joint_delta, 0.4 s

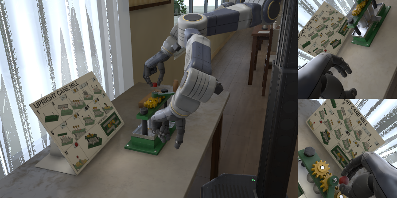R joints -14 63 -72 74 24 -86 70, 479 168 240, 0 0 -100, 98 18 0, 14, tips 16 31 124, 24 60 126, 6 60 126, -10 43 56, -22 42 51. L joints 40 80 103 48 -65 -101 -136, 378 582 202, 0 0 -100, -69 72 0, 34, tips 15 -23 124, 23 -72 125, 6 -71 125, -10 -40 66, -21 -39 60. Torso joints 678. Base. Camera 328 1286 622, 15 -92 -37, -99 -14 -3

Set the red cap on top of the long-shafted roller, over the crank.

R486490502478494522508486t502512496i498492497m500495498r500499500l500500500 L500500500500500500500499t500500500i500499500m500500500r500500500l499500500 B500500500
